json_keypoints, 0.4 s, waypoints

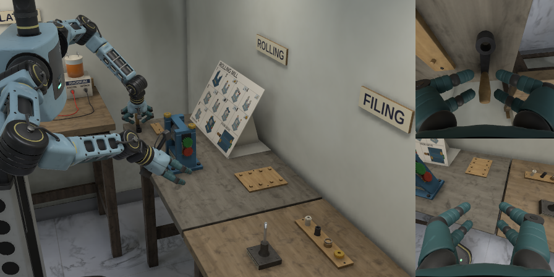R 461 -217 977, 66 38 -64, 50 -87 0, 47, tips 19 -31 131, 19 32 131, -19 31 131, -19 -31 131. L 332 526 827, -4 42 -91, -100 -9 0, 29, tips 19 23 109, 19 -23 109, -19 -23 109, -19 23 109. Base. Camera 386 -1447 1681, 12 89 -44, 99 -13 0
{"right": {"points": [381.3, -262.5, 1054.0, 444.3, -187.6, 976.9, 477.7, -245.6, 976.9], "thumb": [18.6, -31.4, 130.8], "index": [18.6, 31.7, 130.8], "middle": [-18.6, 30.6, 131.1], "ring": [-18.6, -30.8, 130.9]}, "left": {"points": [337.3, 475.0, 935.3, 307.6, 523.3, 826.7, 356.8, 527.8, 826.5], "thumb": [18.6, 22.9, 109.2], "index": [18.6, -22.7, 108.7], "middle": [-18.6, -23.0, 109.2], "ring": [-18.6, 22.8, 109.0]}, "base": [0.0, 0.0, 0.000]}

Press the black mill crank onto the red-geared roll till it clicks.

{"right": {"points": [381.1, -262.6, 1054.1, 444.1, -187.6, 977.1, 477.4, -245.5, 977.0], "thumb": [18.7, -31.9, 130.8], "middle": [-18.6, 30.9, 131.1], "ring": [-18.6, -31.0, 130.9]}, "left": {"points": [336.9, 474.3, 915.6, 307.3, 522.6, 806.9, 356.6, 527.0, 806.7], "thumb": [18.6, 22.6, 109.3], "index": [18.6, -22.9, 108.8], "middle": [-18.6, -23.5, 108.9], "ring": [-18.6, 23.3, 108.6]}, "base": [-0.1, 0.1, 0.001]}
